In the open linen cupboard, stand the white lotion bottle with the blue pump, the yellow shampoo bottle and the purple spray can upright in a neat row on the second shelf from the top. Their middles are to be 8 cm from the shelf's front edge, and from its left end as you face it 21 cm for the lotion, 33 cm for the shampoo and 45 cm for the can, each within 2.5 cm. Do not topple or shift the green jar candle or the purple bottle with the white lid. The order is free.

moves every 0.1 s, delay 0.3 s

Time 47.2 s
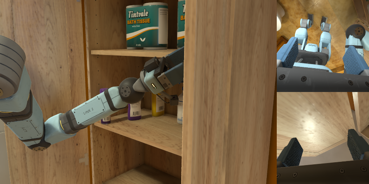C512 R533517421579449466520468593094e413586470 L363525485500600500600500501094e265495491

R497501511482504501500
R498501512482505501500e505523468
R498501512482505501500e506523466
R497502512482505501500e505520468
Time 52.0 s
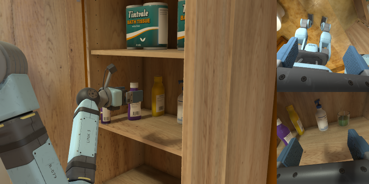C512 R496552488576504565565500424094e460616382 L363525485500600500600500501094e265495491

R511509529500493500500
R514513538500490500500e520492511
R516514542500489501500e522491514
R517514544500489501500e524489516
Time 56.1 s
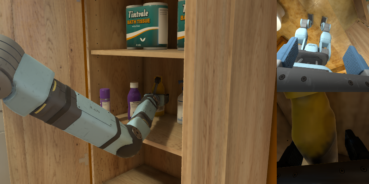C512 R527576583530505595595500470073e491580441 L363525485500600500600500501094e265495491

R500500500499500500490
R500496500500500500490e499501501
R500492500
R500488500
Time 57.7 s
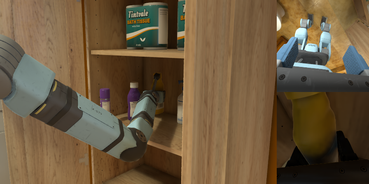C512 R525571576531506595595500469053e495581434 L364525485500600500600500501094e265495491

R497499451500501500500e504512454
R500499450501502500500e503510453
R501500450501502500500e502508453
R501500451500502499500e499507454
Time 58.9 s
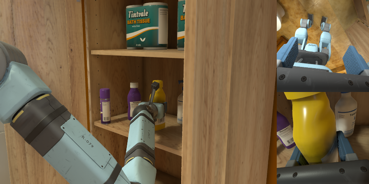C512 R522572518537505593593500462053e495594379 L364525485500600500600500501094e265495491

hold
R500501500
hold
hold
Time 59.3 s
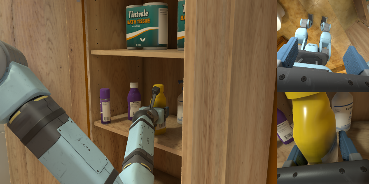C512 R522576515538505592593500462072e493595375 L364525485500600500600500501094e265495491

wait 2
R496499491500500500509e494504493
R493499482500501500500e490505484
R490499479500502500500e486507483
R487498481500504500500e481512488
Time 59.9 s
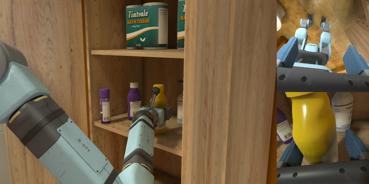C512 R522576515538505592593500462085e493595375 L363525485500600500600500501094e265495491

R485499489500509500500
R483499499500513500500
R480499506500515500500
R479499510500517500500
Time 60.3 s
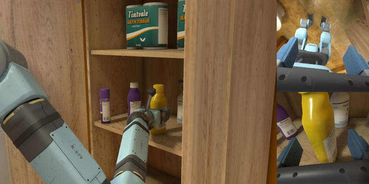C512 R518575507541505591591500459094e487599369 L363525485500600500600500501094e265495491

R480499512500518500500
R482500514500518500500e440522548
R486501516500518500500e442515550
R489502519500518500500
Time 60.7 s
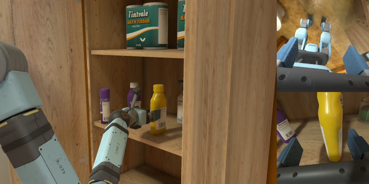C512 R509575508561506579579500439094e466613382 L364525485500600500600500501094e265495491

R495502523500518500500
R501502526500518500500
R509503529500518500500
R517503531500517500500
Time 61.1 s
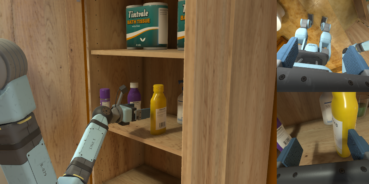C512 R503575515580506559559500420094e441620403 L363525485500600500600500501094e265495491

R527502532500517500500
R535502532500516500500
R540501529500513500500
R543501525500510500500
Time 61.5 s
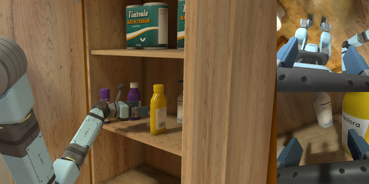C512 R507576528593505535535500406094e433616427 L363525485500600500600500501094e265495491

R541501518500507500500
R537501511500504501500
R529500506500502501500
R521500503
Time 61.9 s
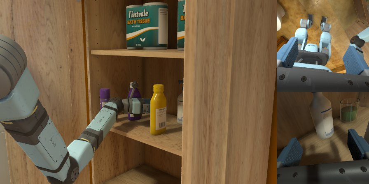C512 R523577542599505514515500401094e441605447 L363525485500600500600500501094e265495491

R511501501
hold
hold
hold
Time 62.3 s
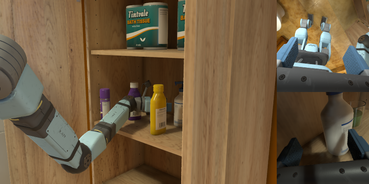C512 R537577545599505510510500400094e449598453 L364525485500600500600500501094e265495491

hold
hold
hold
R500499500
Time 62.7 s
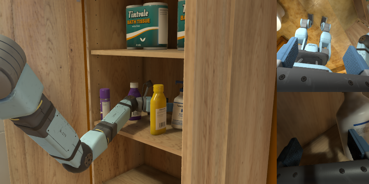C512 R537577545599505510510500400094e450598453 L363525485500600500600500501094e265495491

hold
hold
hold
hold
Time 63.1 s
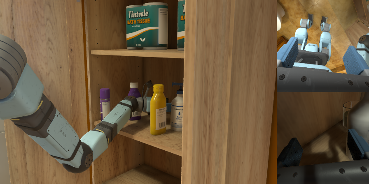C512 R537577545599505510510500401094e450598453 L364525485500600500600500501094e265495491

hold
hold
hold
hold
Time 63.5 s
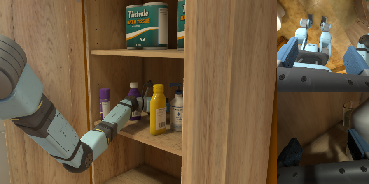C512 R537577545599505510510500401094e450598453 L364525485500600500600500501094e265495491

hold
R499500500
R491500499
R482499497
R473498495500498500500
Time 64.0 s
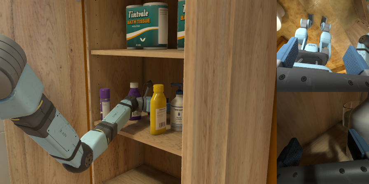C512 R537577545599505510510500401094e450598453 L363525485500600500600500501094e265495491

R466499492500496500500e476515487
R462499488500494500500
R461498484500492500481
R462498480500490499500
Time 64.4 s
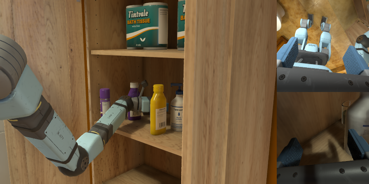C512 R530577544599506512512500401094e446601450 L364525485500600500600500501094e265495491

R463499476500489499500
R468499472500489500500
R474498468501489500500
R484498463501488500500
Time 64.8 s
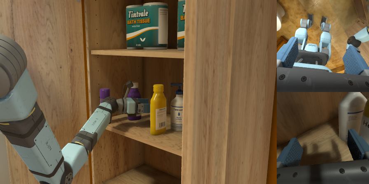C512 R513576537597505524524500403090e435610439 L363525485500600500600500501094e265495491

R493499459500488500500
R502499457500488499500
R507499458500488499500
R509499465500489500500
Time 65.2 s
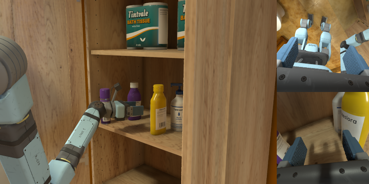C512 R501575523591506541541501409075e429618420 L363525485500600500600500501094e265495491

R510499473500490500500
R511500484500493500500
R511500493500496500500
R507500499500498500500
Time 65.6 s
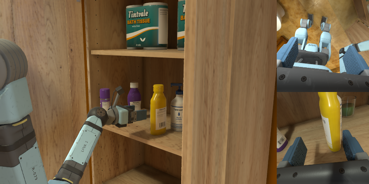C512 R503575505582505557557500418075e438621396 L363525485500600500600500501094e265495491

hold
hold
hold
R506501505
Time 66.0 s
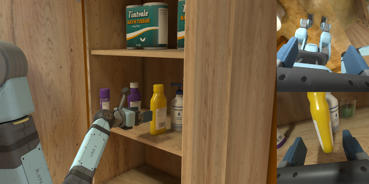C512 R507575500577505563563500423075e446620387 L364525485500600500600500501094e265495491

R513502512e507499512
R519502517e511498517
R523502519e515496518
R523501519
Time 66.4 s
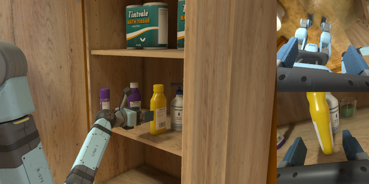C512 R509575502577505563563500423075e447620388 L363525485500600500600500501094e265495491

R521501517
R517501513
R512500509
R506501505
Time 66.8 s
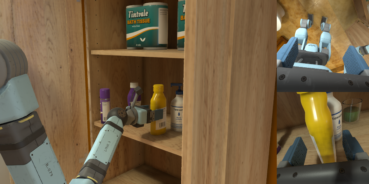C512 R518576510577505563563500423075e453618396 L364525485500600500600500501094e265495491

hold
hold
R500499500500500500460
R500500500500500500460
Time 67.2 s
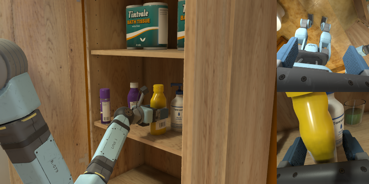C512 R523576514577505563563500423075e457617400 L364525485500600500600500501094e265495491

R500500500500500500460
R500500500500500500460
R500500500500500500490
R500500500500500500490
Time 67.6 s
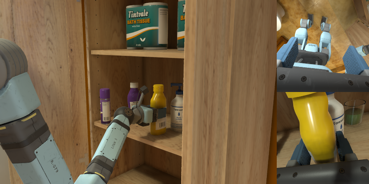C512 R523576514577505563563500423051e457617400 L363525485500600500600500501094e265495491

R500499500500500500490
R500496500
R500492500
R499488500
R499487499
R499490499e501500504
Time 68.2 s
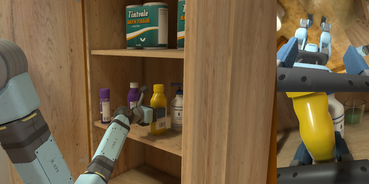C512 R523576514577505563563500423043e457617400 L364525485500600500600500501094e265495491

Re498501503
hold
hold
R505500494
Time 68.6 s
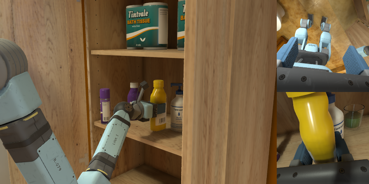C512 R523571514577505563563500423043e459616401 L364525485500600500600500501094e265495491

R510500486
R516500477
R520500472
R521500471500499499500
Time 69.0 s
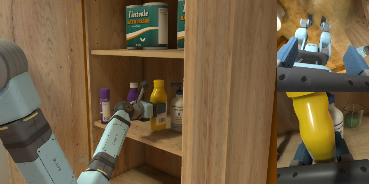C512 R524571513577505563563500423043e459616400 L364525485500600500600500501094e265495491

R520501473e510495471
R515504478e504497478
R510507484e501498484
R506508492e497500491
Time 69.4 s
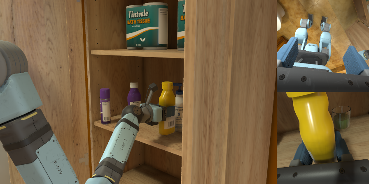C512 R532572502577505564564500423043e465614388 L364525485500600500600500501094e265495491

R502509497500500500532e495502497
R500506499
hold
hold
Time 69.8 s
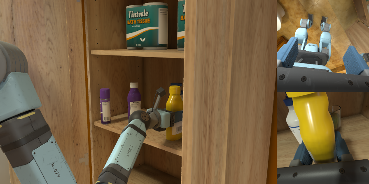C512 R537575494577505564564500423043e466613381 L364525485500600500600500501094e265495491

hold
hold
hold
hold
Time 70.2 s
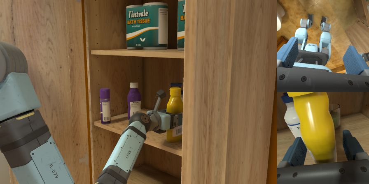C512 R537576494577505564564500423075e465614380 L363525485500600500600500501094e265495491

R493499494500500500518
R485499488
R480499487500501500500
R478498492500503500500
R475500504500508500500e462515523
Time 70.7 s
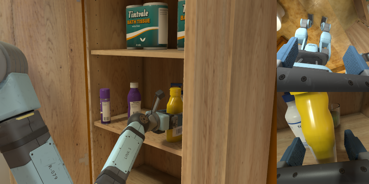C512 R536576493577505564564500423081e464614379 L364525485500600500600500501094e265495491

R473502516500513500500
R476502526500514500500
R484501531500514500500
R497501536500515500500
